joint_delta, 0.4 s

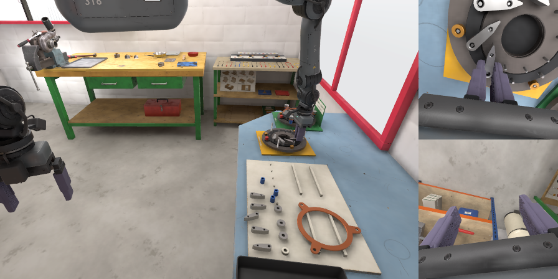R joints 65 56 -95 126 -76 -26 157, 308 -243 259, 0 0 -100, 0 100 0, 94. L joints -5 79 -93 67 9 12 168, -10 676 57, 0 0 -100, -97 24 0, 13. Torso joints 618. Base. Camera 753 -5 613, -82 25 -52, 30 95 -1

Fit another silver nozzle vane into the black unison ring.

R500500500501500500500500 L500498500498500499500515 B500500500
